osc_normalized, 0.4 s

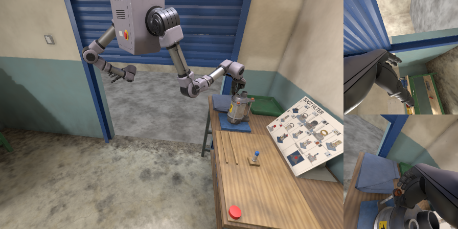R 564 -308 1071, 5 2 -100, 96 27 5, 28, tips 15 25 124, 22 68 125, 5 68 125, -11 40 66, -27 38 60. L -87 463 1054, -83 26 -49, -21 -96 -16, 96, tips 15 12 123, 26 -105 124, 5 -106 125, -16 -106 122, -40 -102 103. Base. Camera -399 -910 1543, 48 69 -54, 83 -56 1

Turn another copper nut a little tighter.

[0.000, 0.000, 0.000, 0.000, 0.000, 0.000, 0.67, 0.000, 0.038, 0.000, -0.002, -0.043, -0.003, 0.000, -0.047, 0.000, 0.000, 0.000, 0.000, 0.000, 0.000, 0.000, 0.000, 0.000, 0.000, 0.000, 0.000, 0.000, -1.00, 0.000, 0.000, 0.000, 0.000, 0.000, 0.000, 0.000, 0.000, 0.000, 0.000, 0.000, 0.000, 0.000, 0.000, 0.000, 0.000, 0.000, 0.000]
